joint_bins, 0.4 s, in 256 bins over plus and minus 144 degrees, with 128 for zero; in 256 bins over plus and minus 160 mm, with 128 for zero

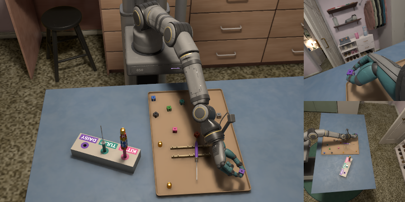R joints -23 69 -17 51 147 10 -59, 765 236 911, 48 75 -46, 84 -54 -1, 5, tips 13 26 104, 14 50 105, 5 37 55. Torso joints 515. Base. Camera 1356 -87 1852, -70 6 -71, 8 100 0

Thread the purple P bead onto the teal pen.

151 115 160 138 117 112 116 0 128 128 128 128 128 128 128 128 128 128 128 128 128
